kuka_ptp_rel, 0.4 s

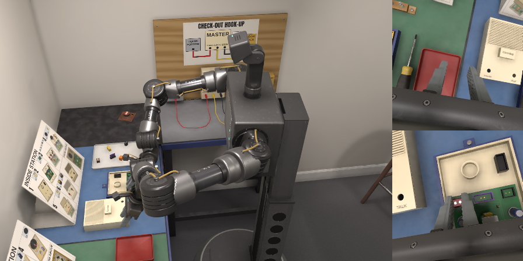R joints 82 1 -113 88 -59 -39 -13, 572 -3 41, 53 7 -84, 13 -99 0, 15. L joints 103 39 -119 119 -64 -30 -6, 546 284 154, 47 6 -88, 13 -99 0, 36. Torso joints 830. Base. Camera 276 1252 1382, -1 -78 -63, -100 1 0

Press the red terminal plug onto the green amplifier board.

R: PTP_REL {A1 -0.68, A2 -0.16, A3 -0.42, A4 -1.10, A5 1.13, A6 -0.06, A7 -1.10}
R: GRIP(0.0)
L: PTP_REL {A1 -0.07, A2 0.01, A3 0.02, A4 -0.25, A5 0.13, A6 0.10, A7 -0.26}
